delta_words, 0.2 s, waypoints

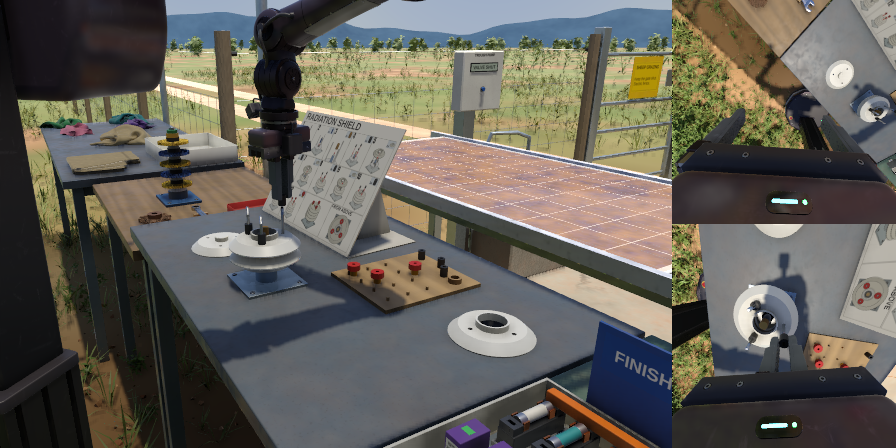R -103 267 987, 0 100 0, 71 0 71, 13. L -527 -4 1223, 0 100 0, 94 0 -34, 110. Base. Camera 440, 0 32 95, 100 0 0

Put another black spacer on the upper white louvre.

R down 2 near 1 close 13 L tipaway 0 B500500500
